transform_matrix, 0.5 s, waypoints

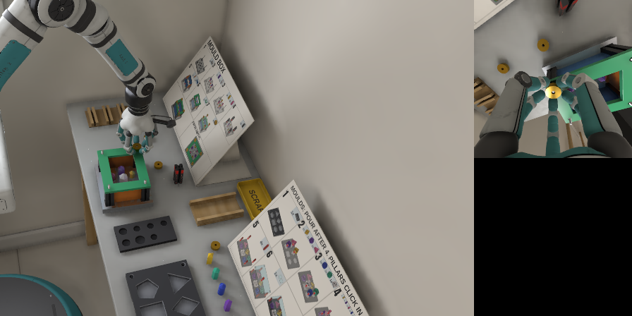R 525 183 106, 0 0 -100, -99 -14 0, 30, tips 0 -23 146, 21 -7 147, 14 19 146, -13 18 147, -21 -7 146. Base. Camera 204 -952 1335, 36 60 -72, 92 -36 15
matrix: 0.143 -0.990 -0.004 0.525 -0.990 -0.143 0.003 0.183 -0.003 0.004 -1.000 0.106; gripper: 0.030; thumb: 0.000 -0.023 0.146; index: 0.021 -0.007 0.147; middle: 0.014 0.019 0.146; ring: -0.013 0.018 0.147; little: -0.021 -0.007 0.146
base: 0.000 0.000 0.000

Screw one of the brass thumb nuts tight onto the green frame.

matrix: -0.333 -0.943 -0.005 0.525 -0.943 0.333 0.003 0.183 -0.001 0.005 -1.000 0.107; gripper: 0.010; thumb: 0.000 -0.018 0.147; index: 0.019 -0.007 0.146; middle: 0.009 0.012 0.147; ring: -0.012 0.016 0.147; little: -0.017 -0.006 0.147
